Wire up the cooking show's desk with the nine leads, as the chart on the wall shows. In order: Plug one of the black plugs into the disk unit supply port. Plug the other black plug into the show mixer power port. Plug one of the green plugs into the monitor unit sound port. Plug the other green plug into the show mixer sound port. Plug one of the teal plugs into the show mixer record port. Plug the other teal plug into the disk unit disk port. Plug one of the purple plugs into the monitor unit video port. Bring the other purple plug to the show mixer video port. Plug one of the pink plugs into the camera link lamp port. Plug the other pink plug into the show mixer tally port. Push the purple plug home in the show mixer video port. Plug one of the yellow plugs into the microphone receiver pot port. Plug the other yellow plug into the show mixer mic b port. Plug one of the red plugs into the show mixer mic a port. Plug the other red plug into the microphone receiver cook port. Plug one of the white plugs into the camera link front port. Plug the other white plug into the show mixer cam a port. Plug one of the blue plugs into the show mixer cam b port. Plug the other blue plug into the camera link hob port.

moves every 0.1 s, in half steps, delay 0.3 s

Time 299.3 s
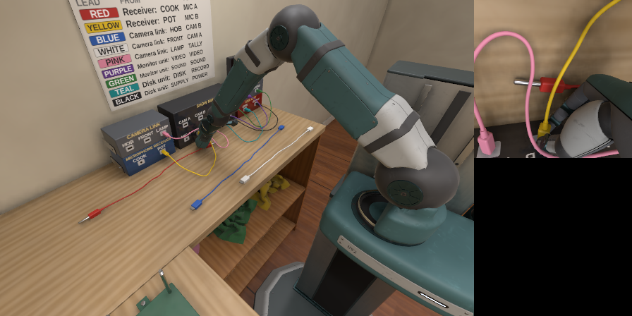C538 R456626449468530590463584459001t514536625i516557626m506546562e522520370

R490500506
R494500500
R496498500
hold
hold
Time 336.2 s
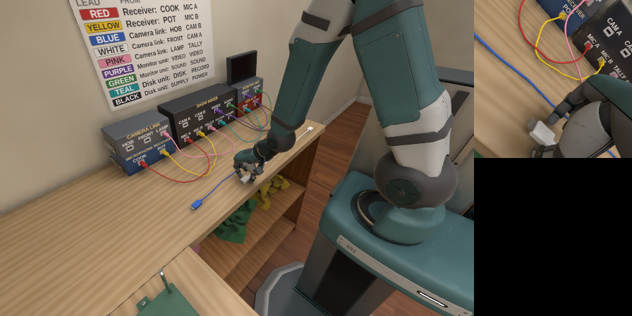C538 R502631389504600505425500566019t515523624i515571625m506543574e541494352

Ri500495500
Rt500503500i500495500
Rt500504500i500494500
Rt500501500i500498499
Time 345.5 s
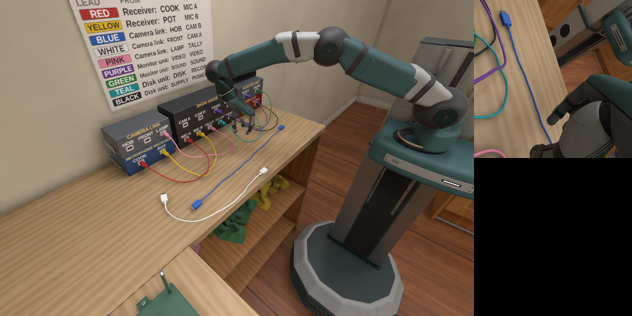C538 R499613436488598487599510489018t516523625i515570625m507543574e558534414

R489500489493484509500
R479500478488466518500
R467502466482448526500
R460502458481436533500
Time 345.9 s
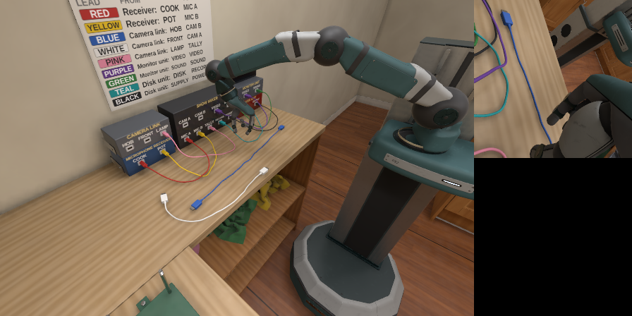C538 R498613435487598486599512491018t516523625i515570625m507543574e558534414

R456502455482430535500
R454500454485428532500
R453502456486428531500
R450502455491426532500
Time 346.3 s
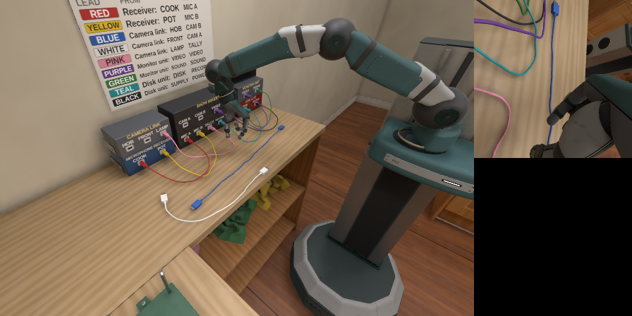C538 R491613427478591466590532528018t516523625i515570625m507543574e559529410

R452500454493426531500
R452500454496426529500
R450500455498424529500
R449500453500424528500
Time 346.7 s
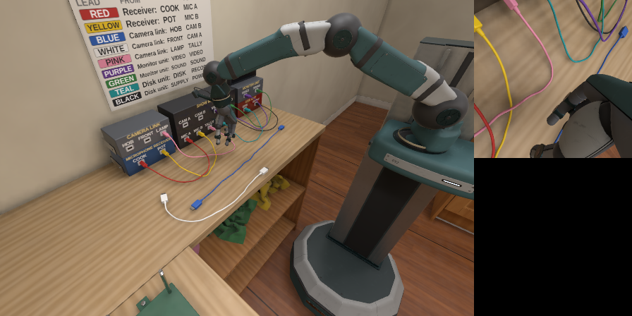C538 R480613416482582446554554565018t516523625i515570625m507543574e559526405

R451500451505424528500
R452500448507424528500
R450500449510426526500
R450500449513426527500
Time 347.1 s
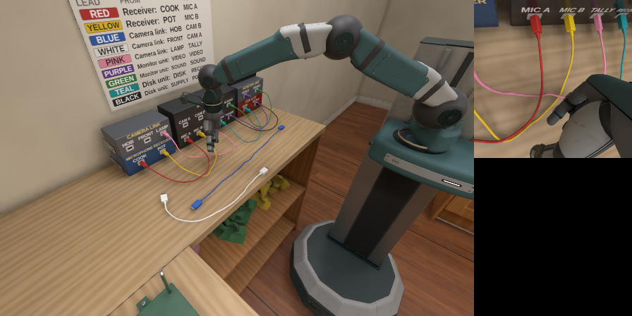C538 R470613406499580440500560580018t516523625i515570625m507543574e558526401

R452500448515426526500
R453498445518426525500
R452498444521426526500
R454500443524428527500
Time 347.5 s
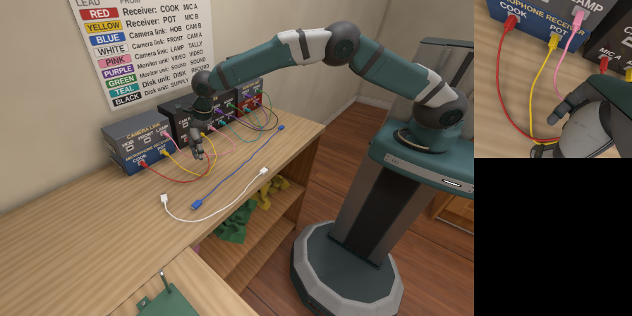C538 R460614395515586451446549568018t516523625i515570625m507543574e556529396

R454498443526430528500
R456502442528430528500
R456514442531432529500
R459528445533434528500
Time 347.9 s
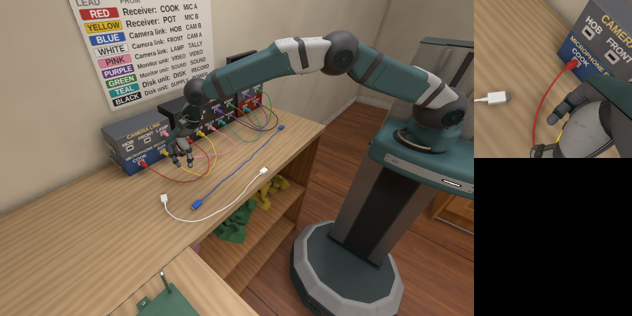C538 R450614384519595475409526533018t516523625i515570625m507543574e554533390

R467542455528448523500
R479548468519464516500
R489534483510482509500
hold
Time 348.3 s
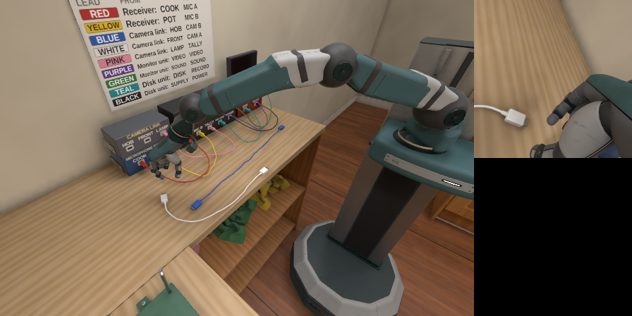C538 R441617374504600505401505488018t516523625i515570625m507543574e552538384

hold
hold
R497506488503496501500
R493512477505490502500
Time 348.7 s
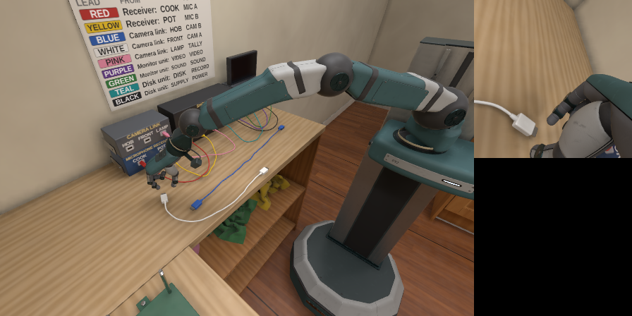C538 R438623371498599511403500477018t516523625i515570625m507543574e551543382

R493522472505488502500
R495530476505490502500
R497532486503494501500
R498524494
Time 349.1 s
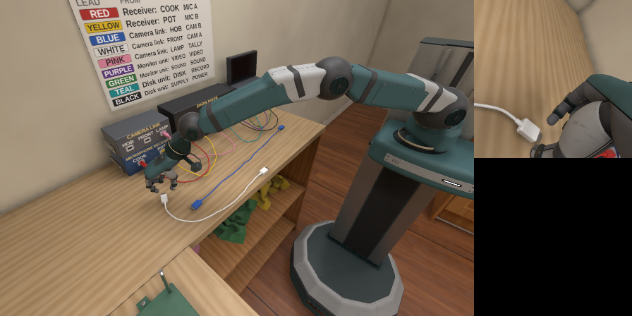C538 R438625368496599514404500472018t516523625i515570625m507543574e550544381

R501516497
Rt500506500i500495500
R500500500
Rt500507500i500495500
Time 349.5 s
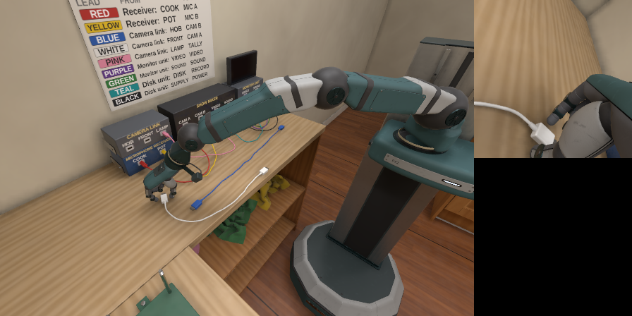C538 R437631366495599515405500469018t516523625i515570625m507543574e549550379

Rt500506500i500495500
Rt500505500i500495500
Rt499506500i500494500
Rt500504499i500497499m500500499
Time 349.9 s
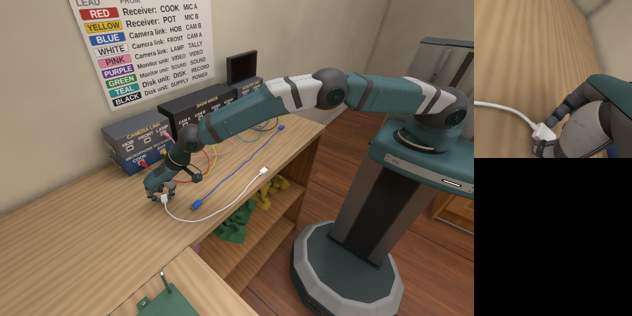C538 R437631366495599515405500469009t516529625i516565626m507543574e549550379

Rm500500498
R500500500502498499500m500500497
R502500499508490503500
R501500497514482508500
R503500497519474510500
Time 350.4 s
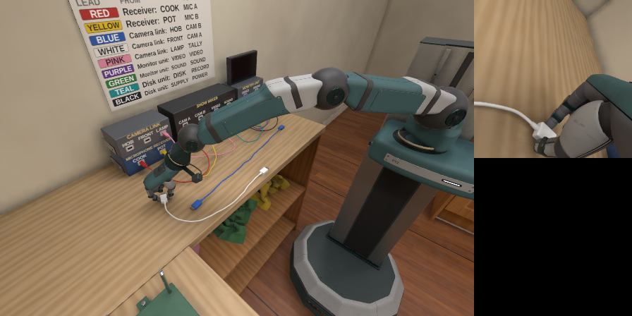C538 R437631366495599515405500469006t515531625i515563626m507543573e549550379

R505502496524466512500
R505502496527464515500
R505502496529466519500
R506504498528468521500
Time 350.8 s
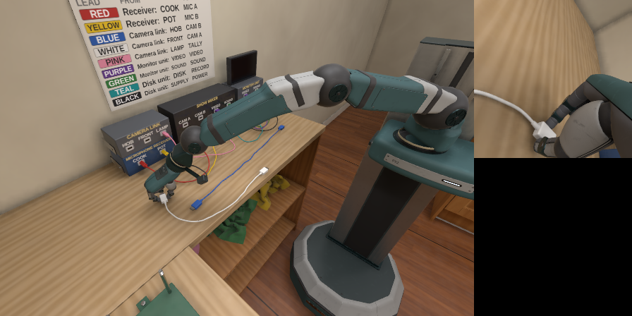C538 R437631366486596525411499454006t515532625i515564626m507543571e550548379

R507504497527470524500
R507504497527472526500
R506504498528474528500
R506506500527476530500
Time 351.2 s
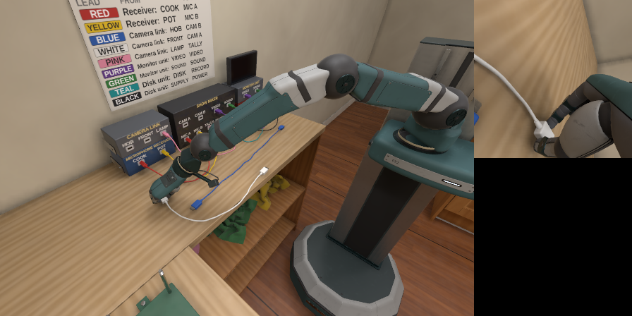C538 R437631365465586538426499433006t515532625i515564626m507543571e551542378

R506506500525480531500
R506506500521484526500
R504504500514490520500
R502502499507496512500
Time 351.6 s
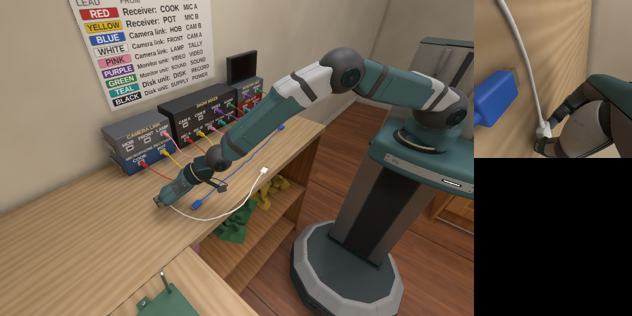C538 R438631365440567544440500420006t515532625i515564626m507543571e552539377

hold
hold
hold
Rt500506498i501493498m500500499
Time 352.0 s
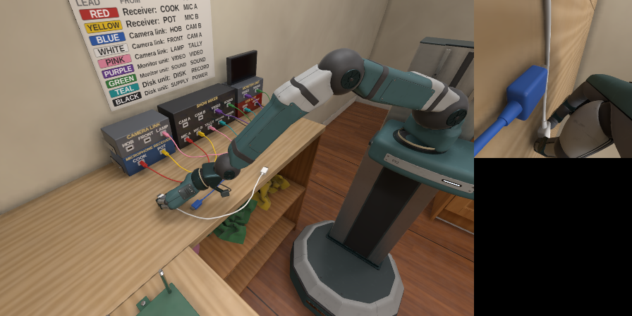C538 R438632365430555546445499416006t515532625i515564626m507543571e552539376

R499496503t501510497i502489497m500500497
R499472503t501512496i502487496
R501444502m500500497
R499416503m500500497
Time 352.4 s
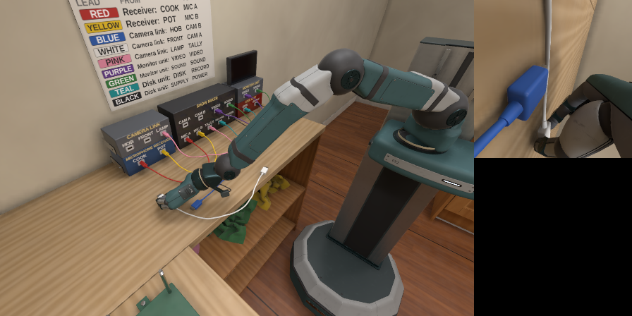C538 R438632365430555546445500416006t515532625i515563625m507543571e552539376

R497398508m500500497
R493394520499502498500m500500497
R490400534499506498500
R480426559499510496500m500501498
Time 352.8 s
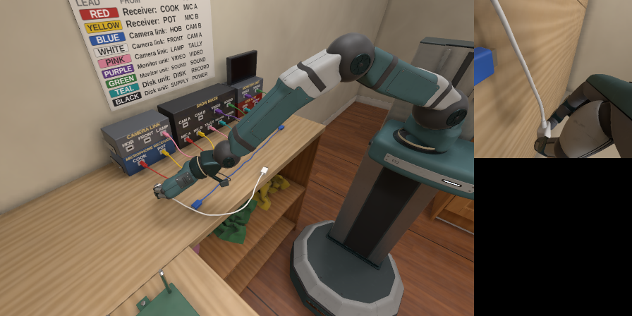C538 R438618366430554546445500417005t515533624i515562625m507544566e555532377

R473456586499514496500
R467482601499516496500
R466500604499516496500
R468526594499516496500
